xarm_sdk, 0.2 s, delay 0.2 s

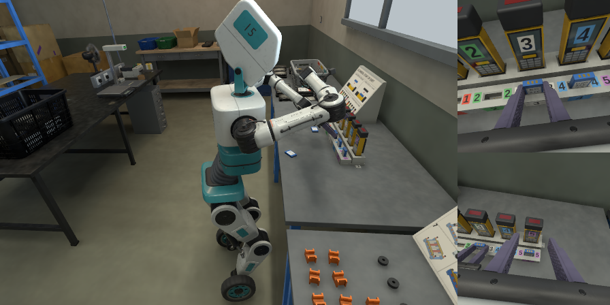R 551 6 1090, 68 -16 -71, -23 -97 0, 59. L 626 183 881, 69 -16 -70, -23 -97 0, 37. Base. Camera -91 -1031 1595, 7 85 -53, 99 -12 -6
right.set_servo_cartesian([551.1, 5.8, 1090.3, 179.8, -44.6, -13.3])
right.set_gripper_position(392)
left.set_servo_cartesian([626.2, 182.8, 881.3, -179.8, -45.2, -13.2])
left.set_gripper_position(246)
base.move(0.0, 0.0, 0.0)

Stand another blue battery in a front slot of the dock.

right.set_servo_cartesian([551.1, 5.7, 1090.0, 179.8, -44.5, -13.3])
left.set_servo_cartesian([626.2, 182.8, 879.3, -179.8, -45.2, -13.2])
left.set_gripper_position(392)
